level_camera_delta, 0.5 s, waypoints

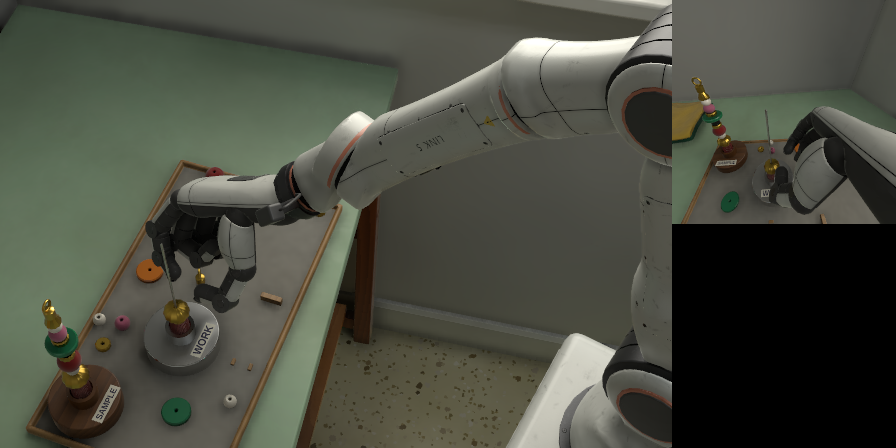R -176 1045 672, -36 84 -42, -76 0 65, 13, tips 24 42 154, 24 92 156, 9 62 105, -14 57 93, -31 55 84. Base. Camera 1144, 0 80 59, 100 0 0

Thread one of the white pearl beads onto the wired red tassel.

R525456497509482485499t500500500i500497500m500501499r500500500l500500500 B499500500
